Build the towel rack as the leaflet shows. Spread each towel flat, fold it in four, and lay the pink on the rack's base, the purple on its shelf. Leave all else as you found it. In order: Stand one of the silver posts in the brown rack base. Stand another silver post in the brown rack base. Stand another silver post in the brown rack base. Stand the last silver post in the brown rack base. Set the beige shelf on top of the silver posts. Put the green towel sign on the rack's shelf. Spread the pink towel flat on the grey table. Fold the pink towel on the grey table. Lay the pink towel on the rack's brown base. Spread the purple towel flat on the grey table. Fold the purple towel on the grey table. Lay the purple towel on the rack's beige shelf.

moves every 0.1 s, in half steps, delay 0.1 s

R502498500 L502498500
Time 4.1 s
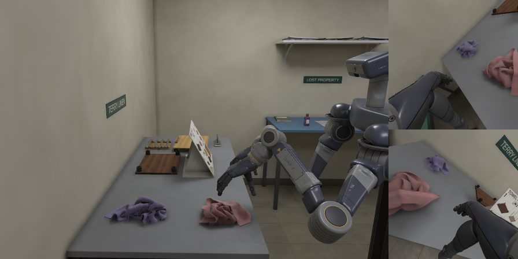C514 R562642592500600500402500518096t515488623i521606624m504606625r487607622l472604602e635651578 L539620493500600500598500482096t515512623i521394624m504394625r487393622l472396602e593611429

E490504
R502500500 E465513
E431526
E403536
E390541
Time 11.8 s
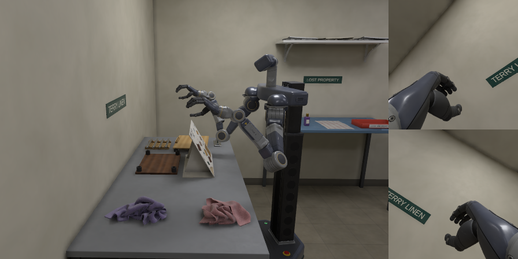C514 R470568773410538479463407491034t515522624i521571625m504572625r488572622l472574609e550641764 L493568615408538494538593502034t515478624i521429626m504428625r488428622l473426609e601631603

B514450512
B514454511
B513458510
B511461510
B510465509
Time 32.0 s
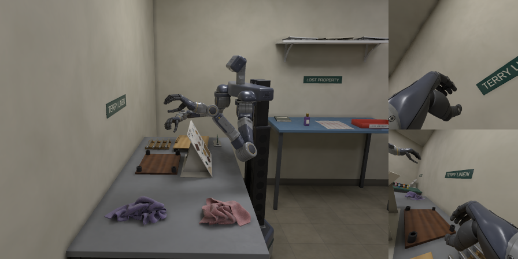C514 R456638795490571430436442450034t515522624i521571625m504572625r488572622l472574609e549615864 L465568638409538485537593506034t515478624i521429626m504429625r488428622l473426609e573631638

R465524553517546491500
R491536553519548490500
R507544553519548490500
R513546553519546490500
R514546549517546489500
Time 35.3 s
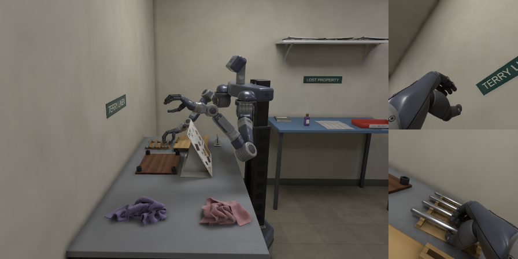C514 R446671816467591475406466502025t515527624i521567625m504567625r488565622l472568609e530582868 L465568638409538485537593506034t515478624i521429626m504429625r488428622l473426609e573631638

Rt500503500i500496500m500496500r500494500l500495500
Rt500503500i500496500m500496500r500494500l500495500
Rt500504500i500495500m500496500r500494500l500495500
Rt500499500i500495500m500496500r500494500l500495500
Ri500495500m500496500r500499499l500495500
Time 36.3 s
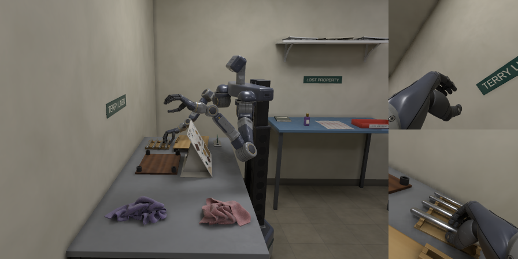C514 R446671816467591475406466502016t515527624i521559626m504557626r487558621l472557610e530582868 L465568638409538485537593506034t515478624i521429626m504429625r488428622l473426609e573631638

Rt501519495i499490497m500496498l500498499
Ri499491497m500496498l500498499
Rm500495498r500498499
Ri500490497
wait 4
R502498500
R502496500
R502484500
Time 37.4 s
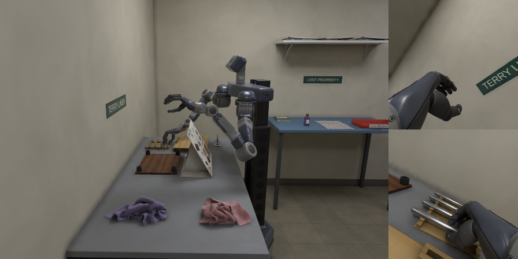C514 R446671816467591475406466502013t515529624i521557626m504557625r487557621l472556609e530582868 L465568638409538485537593506034t515478624i521429626m504429625r488428622l473426609e573631638

R502470500
R502454500
R500444498500498502500
R495442488503494506500
R488444475509490511500
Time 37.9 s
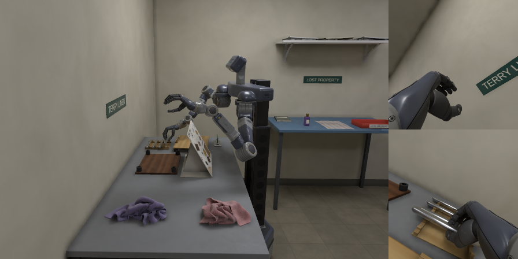C514 R445662816466591475406466502012t516529624i521557626m504557625r487556621l472555609e531573868 L465568638409538485537593506034t515478624i521429626m504429625r488428622l473426609e573631638

R478448458515482517500e479480488
R469452445520474524500
R464456435524470526500
R462456434524468528500
R462456434523468530500
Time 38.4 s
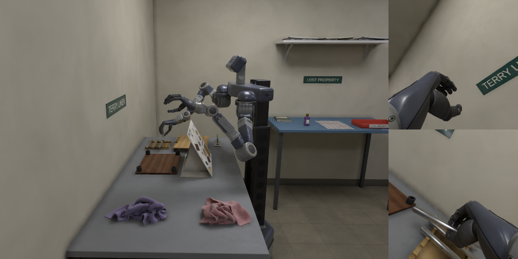C514 R438648804455587481416451477012t516529624i521557626m504557625r487556621l472555609e524567864 L465568638409538485537593506034t515478624i521429626m504429625r488428622l473426609e573631638

R464458435523468530500
R462456432523468530500i499490496r501500500
R462456434524470528500
R464458435524470528500
R464458435523468530500
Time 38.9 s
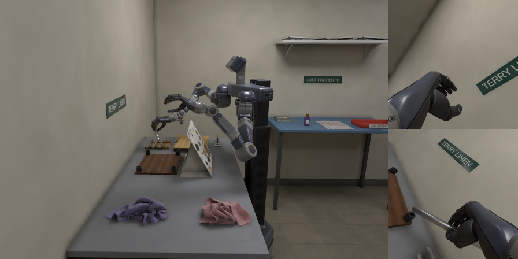C514 R425636785437576484443441442012t516529624i521557626m504556625r488557621l472555609e513567858 L465568638409538485537593506034t515478624i521429626m504429625r488428622l473426609e573631638

R468466429522470528500
R477474422520472526500e455512466
R488482411520472526500e450506455
R496492403520474524500t499518494l499500500e448508449
R501498398518476522500e447506441
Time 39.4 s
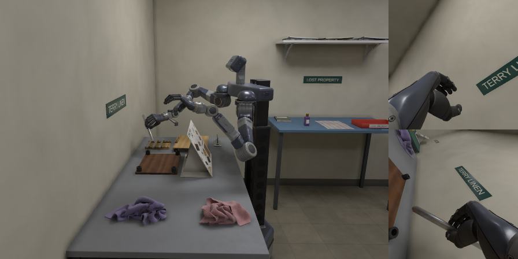C514 R417627764424562479479446419012t516529624i521557626m504556625r488557621l472555609e502570850 L465568638409538485537593506034t515478624i521429626m504429625r488428622l473426609e573631638

R503500396516476521500e447506435
R505500396518476524500e453508436
R505502398518478524500e456508430
R503502396518478522500e458510424
R503500396518476522500e465506423
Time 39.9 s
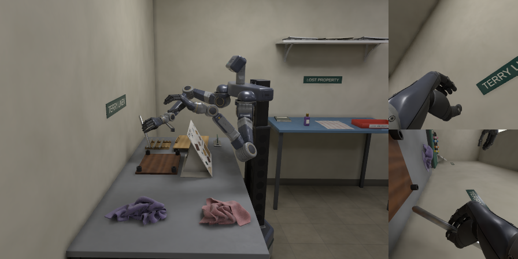C514 R416627734418549470509460409012t515530624i521558626m504557625r488557621l471556609e488572832 L465568638409538485537593506034t515478624i521429626m504429625r488428622l473426609e573631638

R503500398518476522500e469498415
R503500398518476522500e474494407
R503498398516476521500t499517495i499489496m501496498l501499500e480494404
R503500398516476521500e486500402
R503500398518476522500e493502397
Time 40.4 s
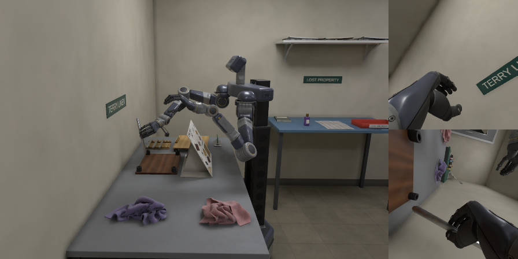C514 R416628704417538459537482409012t515530624i521558626m504557625r488557621l471556609e480572808 L465568638409538485537593506034t515478624i521429626m504429625r488428622l473426609e573631638

R503502402518478522500e501506400
R503506416514482519500e504514406
R504514434511484515500e509522424
R503522462507490509500e504534454
R501528486504496504500e502538482
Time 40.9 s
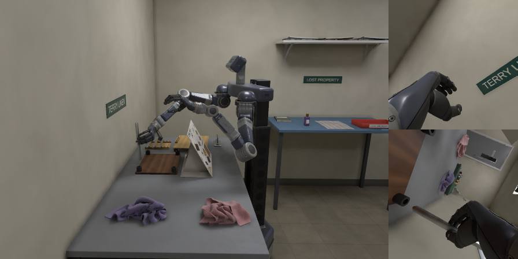C514 R416630678420530448556503417012t515530624i520558626m504557625r488557621l472555609e481574783 L465568638409538485537593506034t515478624i521429626m504429625r488428622l473426609e573631638

R502524500e498534496
R504516502
R502508504
hold
hold
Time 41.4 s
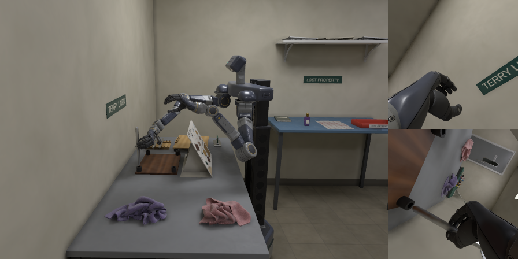C514 R416636676421529447557506418012t515530624i520558626m504557625r488557621l472555609e480581781 L465568638409538485537593506034t515478624i521429626m504429625r488428622l473426609e573631638

hold
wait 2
R504496504
R503496506
hold
hold
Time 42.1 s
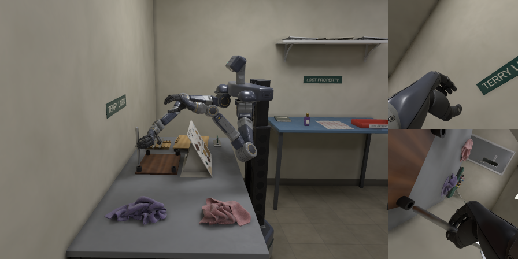C514 R416635676421529447557506418012t515530624i520558626m504557625r488557621l472555609e480581781 L465568638409538485537593506034t515478624i521429626m504429625r488428622l473426609e573631638

hold
R502500502
R502506500498500502500
R504512500496500502500
R502514500496502502500
R502512502
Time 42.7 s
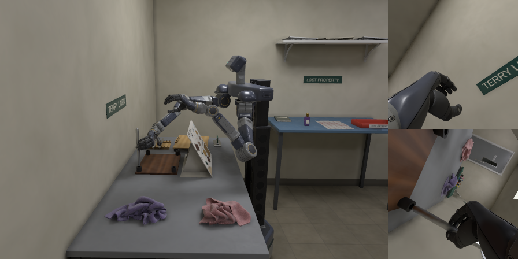C514 R416638676420527447557505418012t515530624i520558626m504557625r488557621l472555609e480585781 L465568638409538485537593506034t515478624i521429626m504429625r488428622l473426609e573631638

R504514502
R502514502
R504516502
R504518502
R502518502t498517495i500489496l499499500
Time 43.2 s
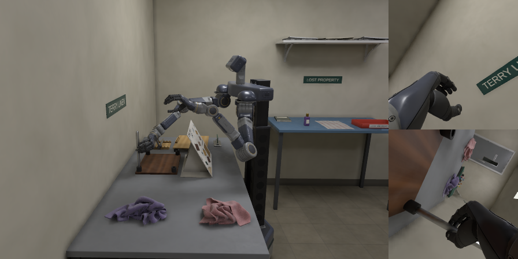C514 R416642676420527447556505417012t515530624i520558626m504557625r488557621l472555609e481588781 L465568638409538485537593506034t515478624i521429626m504429625r488428622l473426609e573631638

R504516502
R504510502
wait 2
R502498504
hold
Rt498513496i500492497m500497499l501499500
Rt499504499i500497499m500499500l500499500
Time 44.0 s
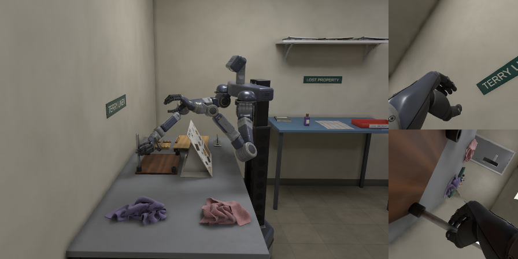C514 R416646676420527447556505418013t515529624i521558626m504557625r488557621l472555610e481592780 L465568638409538485537593506034t515478624i521429626m504429625r488428622l473426609e573631638

Rt500499500i500501500m500501500r500501500l500501500
Rt500498500i500502500m500502500r500503500l500502500
Rt500497500i500503500m500504500r500504500l499505500
Rt500496500i500504500m500504500r500505500l499505500
Rt500490500i500513500m500513500r500511500l500513500
Rt500494500m500512500r500512501l500513500
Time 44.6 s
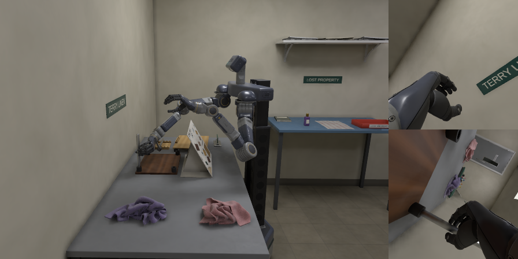C514 R416646676420527447556505418027t515523625i521565626m504564625r488564621l471563610e481591780 L465568638409538485537593506034t515478624i521429626m504429625r488428622l473426609e573631638

Rt500497500
Rt500501500r499504500l501507500
hold
hold
hold
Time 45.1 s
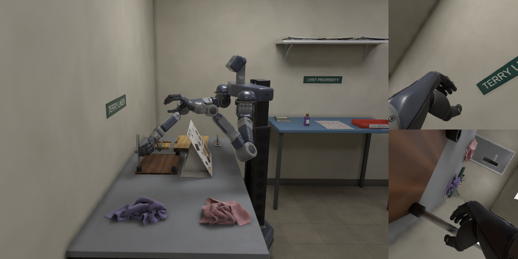C514 R416646676420527447556505418037t515520625i521573626m504573625r487573621l472576610e481591780 L465568638409538485537593506034t515478624i521429626m504429625r488428622l473426609e573631638

R504498504
R506498505
R509494509
R519488514
R530480521
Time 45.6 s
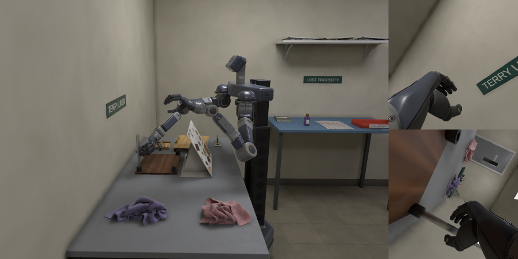C514 R417645677420527447556505417037t515521625i521573626m504573625r487573621l472576610e481591782 L465568638409538485537593506034t515478624i521429626m504429625r488428622l473426609e573631638

R540474530498500500500
R543470542496502498500
R540470552496504496500
R526478571491510489500
R510484587485516483500
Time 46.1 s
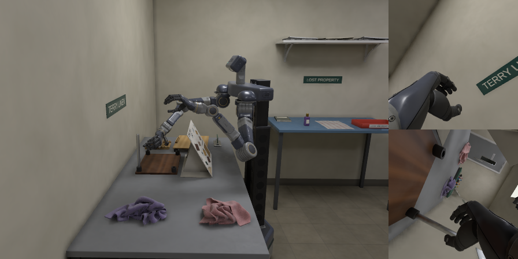C514 R428638690419529449553499415037t515521625i521573626m504573625r487573621l472576610e480594806 L465568638409538486537593506034t515478624i521429626m504429625r488428622l473426609e573631638

R497488602484520481500
R490490610482524478500
R490492612480524476500
R488490611480524476500
R488490611480526476500
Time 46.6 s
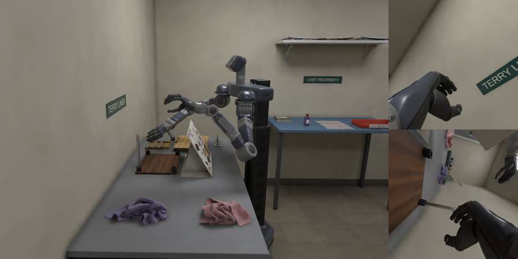C514 R425636717416537460533476409037t515521625i521573626m504573625r487573621l472576610e489605828 L465568638409538486537593506034t515478624i521429626m504429625r488428622l473426609e573631638

R488492611480526476500
R486492611480524476500
R486492611482524476500
R486492611482524476500
R488492611480524476500
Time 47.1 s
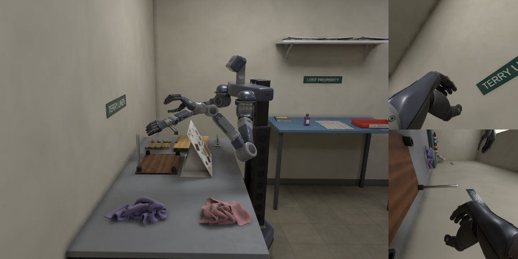C514 R421634752419552473500453412037t515521625i521573626m504573625r487573621l472576610e507606851 L465568638409538485537593506034t515478624i521429626m504429625r488428622l473426609e573631638

R488492611480526476500e542460548
R488494609482526476500e539456542
R495502602480526476500e545480534
R504510591478528474500e556518527
R515522580476530472500e575582511
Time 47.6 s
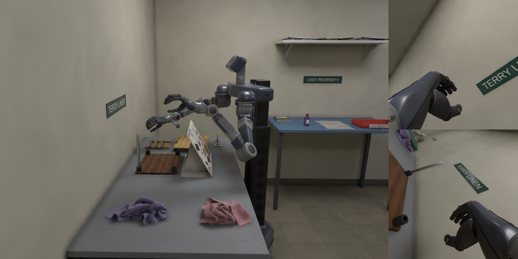C514 R419634779426564480469441425037t515521625i521573626m504573625r487573621l472576610e518598861 L465568638409538485537593506034t515478624i521429626m504429625r488428622l473426609e573631638

R524530572477530470500
R526534571477532470500
R526534569477532470500
R526534569475532470500
R524536568475532470500
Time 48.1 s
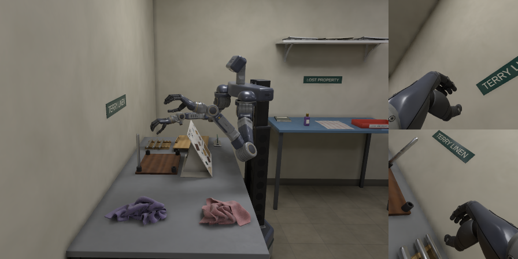C514 R426644799442579483434441454037t515521625i521573626m504573625r487573621l472576610e539624858 L465568638409538485537593506034t515478624i521429626m504429625r488428622l473426609e573631638

R524536568475532468500
R526536569477532468500
R526536567477530470500
R523532562478528474500
R516524546484522481500
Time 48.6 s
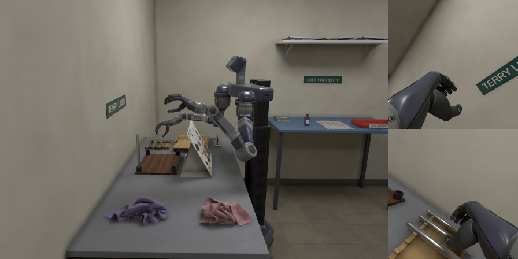C514 R434655819462589476409460494037t515521625i521573626m504573625r487573621l472576610e552634852 L465568638409538485537593506034t515478624i521429626m504429625r488428622l473426609e573631638

R511514531491514487500
R507506515497506494500
hold
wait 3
R502500498
R502500496
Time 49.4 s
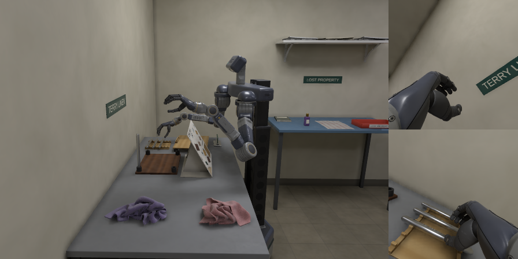C514 R436657823466591474406465502037t515521625i521573626m504573625r487573621l472576610e553634851 L465568638409538485537593506034t515478624i521429626m504429625r488428622l473426609e573631638

hold
hold
hold
R499506492t500502500i500498500m500499500r500499500l500498500
R497516484
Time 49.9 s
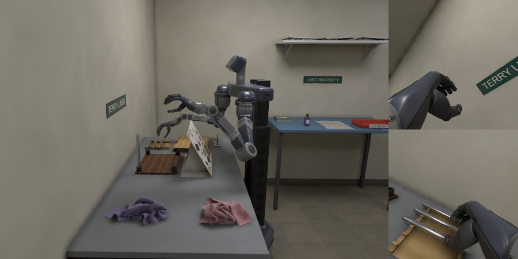C514 R435658822466590474406465502037t515521625i521573626m504573625r487573621l472575610e553635851 L465568638409538485537593506034t515478624i521429626m504429625r488428622l473426609e573631638

R496526478500502498500
R494532475
R496534480e495512488
R499532488
R502526496
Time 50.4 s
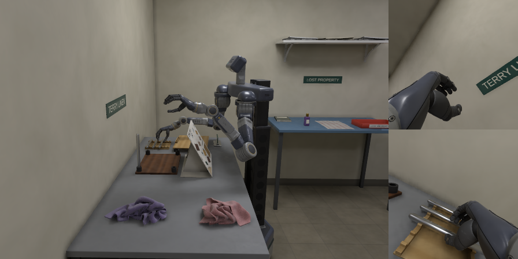C514 R434666817467591475406466502034t515522625i521571626m504572625r487572621l472574610e551638847 L465568638409538485537593506034t515478624i521429626m504429625r488428622l473426609e573631638

R502520500
R502514500
R502508500
hold
R502500500
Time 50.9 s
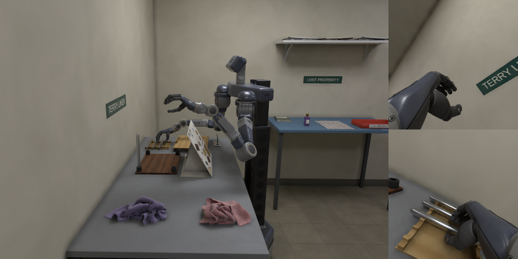C514 R434671817467591475406466503034t515522625i521571626m504572625r487572621l472574610e552640846 L465568638409538485537593506034t515478624i521429626m504429625r488428622l473426609e573631638

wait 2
Rt500504500i500494500m500496500r500496500l500497500
Rt500505500m500495500l500496500
Rt500505500i500493500m500495500r500496500l500496500
Rt499505500i500493500m500495500r500496500l500495500
Rt499505500i500493500m500495500r500496500l500494500
